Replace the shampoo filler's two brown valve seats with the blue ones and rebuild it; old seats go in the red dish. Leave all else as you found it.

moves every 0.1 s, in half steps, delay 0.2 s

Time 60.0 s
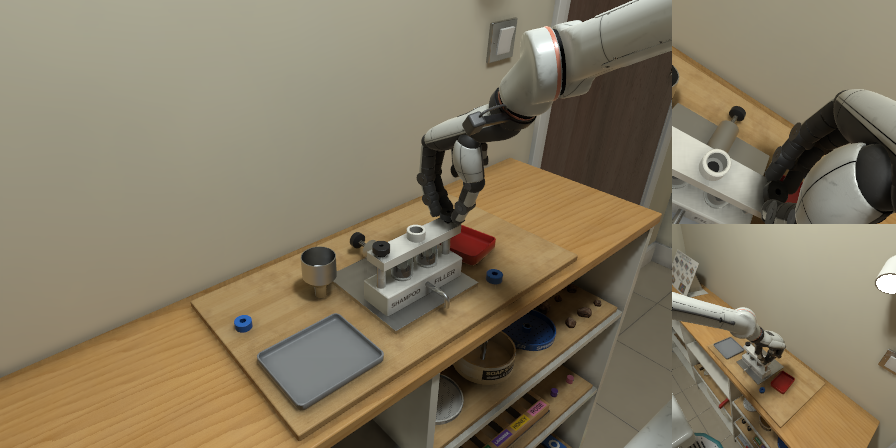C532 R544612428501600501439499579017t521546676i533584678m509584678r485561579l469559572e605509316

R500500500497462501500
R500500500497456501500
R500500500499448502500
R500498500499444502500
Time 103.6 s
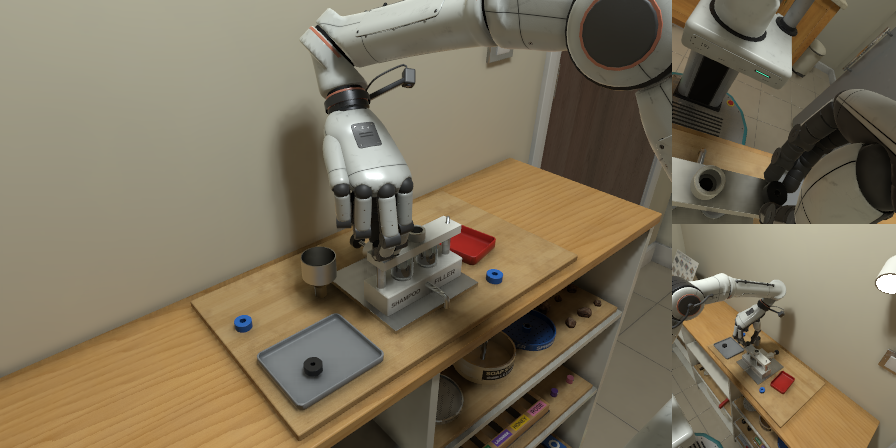C532 R515613407499600500532500405018t522545676i534584678m509585678r486557592l470556583e566529360

R501500498502422501500t501515496i499492497m500492497r500500496l501501496
R501500498501406498500t501517495i499491496m500492496r500500496
R501500498502400496500t501518495m499491496r499501496l500501497
R503500499504398497500i498491497r499501496l500501497
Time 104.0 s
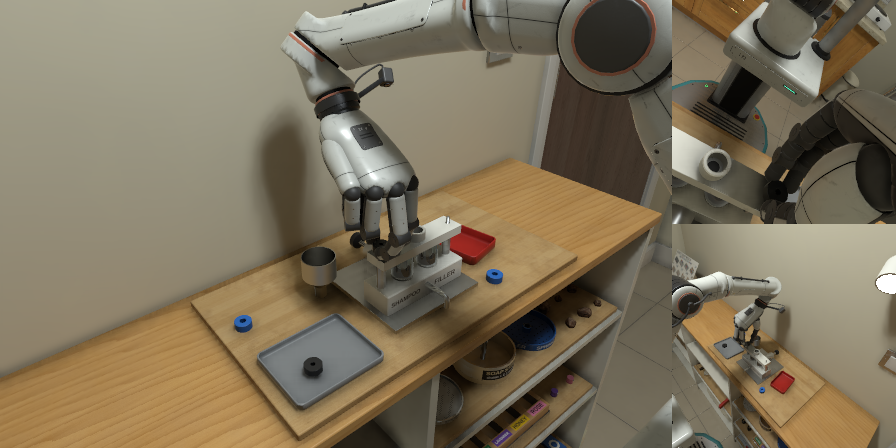C532 R515612407498600500574501433017t522546676i534584678m509585678r487557587l470557578e562529356

R503498499503396499500r500501496l500501497
R503498499503396499500
R503500499503396499500r500501497l500501497
R504500500503398499500
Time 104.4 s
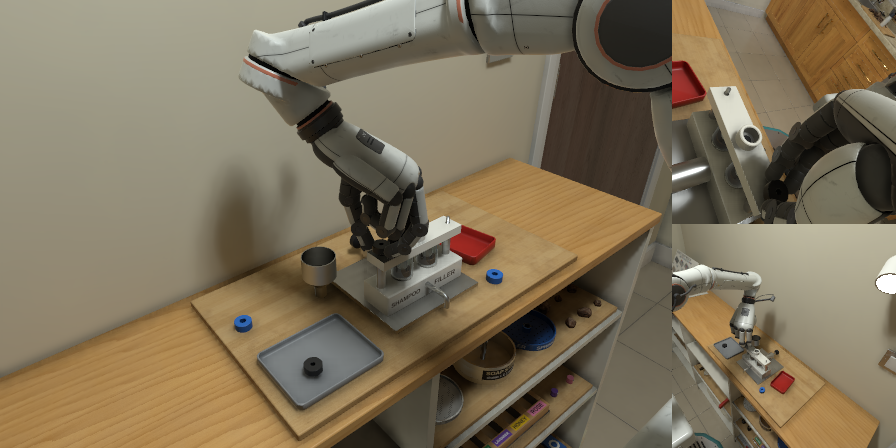C532 R514612407498600500600502495016t522547676i534584678m508584678r486558583l470558575e565521344

R504498500503396499500r499502498
R504500500503398499500
R504500500504398500500
R504500500504400502500m500492497r500502499
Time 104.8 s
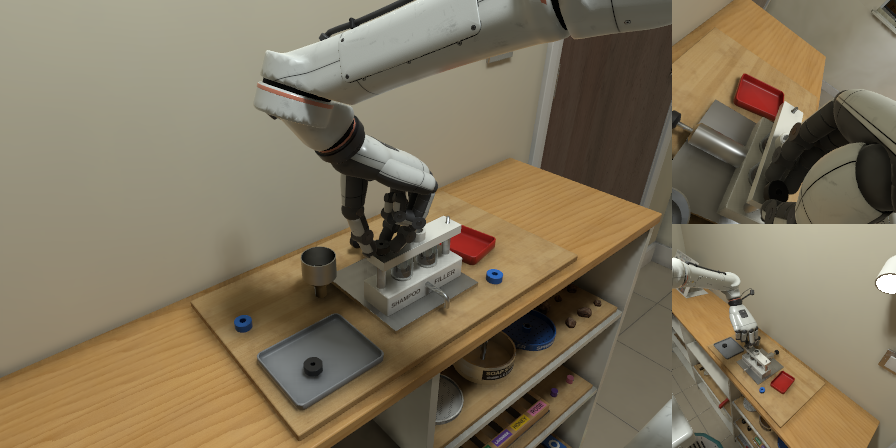C532 R515612407500600499567501575016t522546676i534584678m508584677r486559580l469559572e581512331

R504500500501402503500
R504500500501414503500
R503500499503424504500
R503500499501432503500
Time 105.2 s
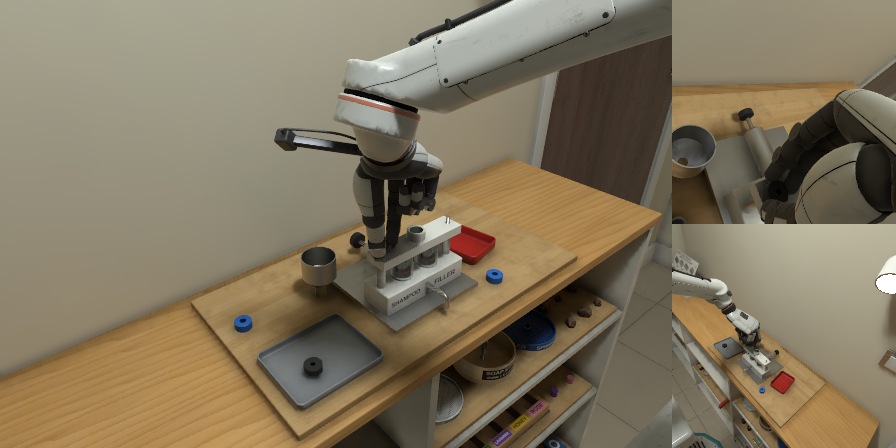C532 R515612407500600499507501600016t522546676i534584678m508584678r486561579l469559572e599509321

R503500499501442503500
R502502501501456503500
R503500499501466503500
R503500499501468503500
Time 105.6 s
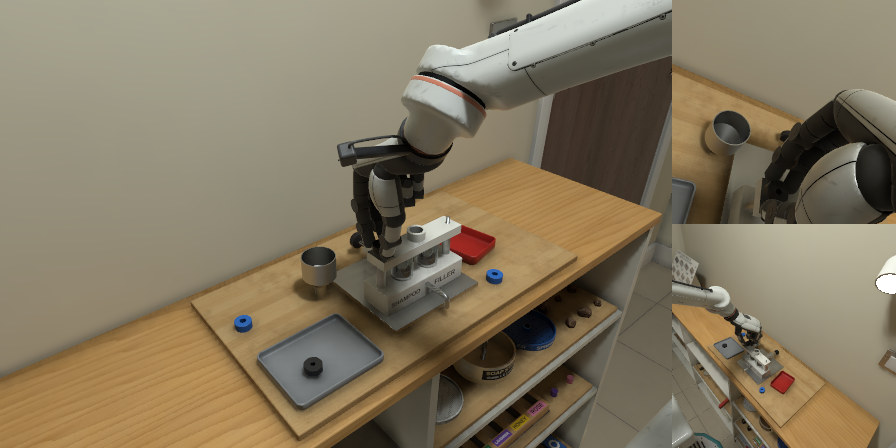C532 R515612406501600500457500590016t522546676i534584678m508584678r486561579l469559572e606509316

R502502501499468502500t500517495
R502502501499466502500
R502500501499466502500
R502500501499466502500
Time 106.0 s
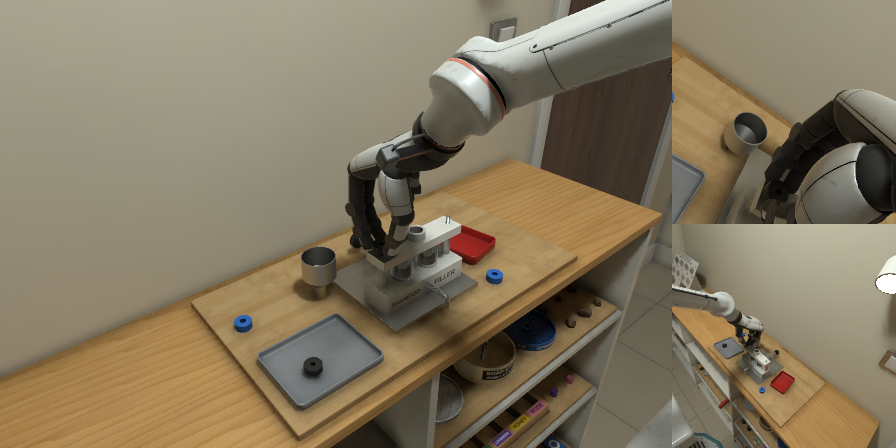C532 R515612407500600501435500576016t521546676i534584678m508584678r486561579l469559572e606509315

R502502501499466502500
R500500500499466502500
R500500500499466502500
R500500500499468502500
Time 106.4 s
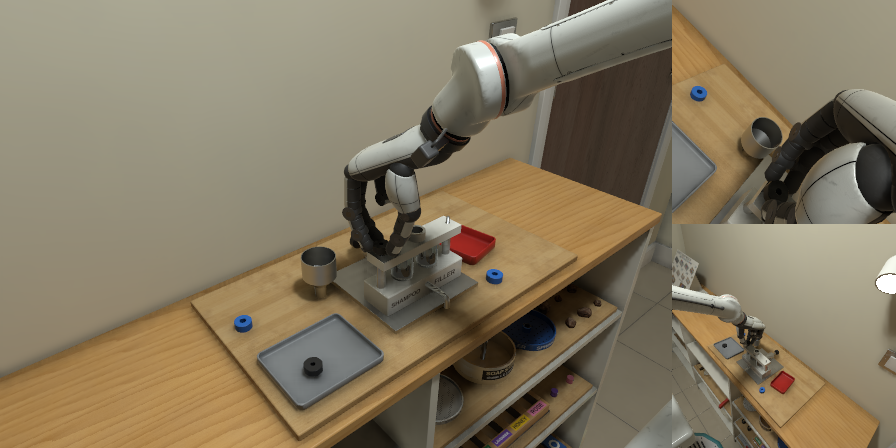C532 R515612407500600501417500556016t521546676i534584678m508584678r486561579l469559572e604508317

R500500500499460502500
R500500500499452502500
R500500500497446501500
R500500500497442501500
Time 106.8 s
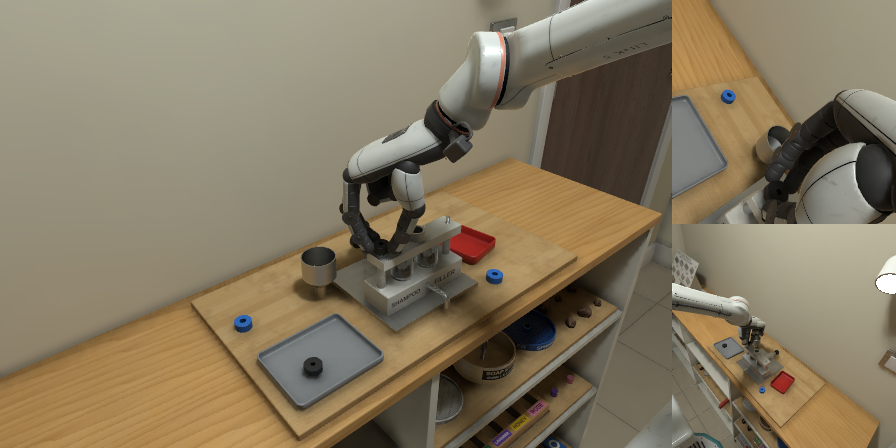C532 R515612407500600501406499533016t521546676i534584678m508584678r486561579l469559572e601509322

R500500500497434501500
R500500500498422499500
R500500500498410499500
R500500500498402499500
